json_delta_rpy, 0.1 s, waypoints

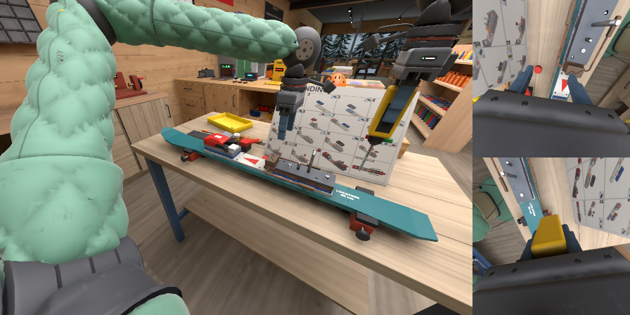R 617 -52 1109, -1 0 -100, 100 0 -1, 42. L 604 165 1022, 0 0 -100, -100 0 0, 68. Base. Camera 135 48 1223, 70 45 -55, 54 -84 0

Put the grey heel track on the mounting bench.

{"right": {"position": {"x": 45.4, "y": -51.2, "z": -46.5}, "rotation": {"roll": -0.2, "pitch": -0.5, "yaw": 0.0}, "grip": 0.29}, "left": {"position": {"x": -54.9, "y": -75.4, "z": 16.2}, "rotation": {"roll": -0.3, "pitch": 0.0, "yaw": 0.0}}, "base": {"forward": 0.3, "left": -0.4, "turn_left": 0.0}}
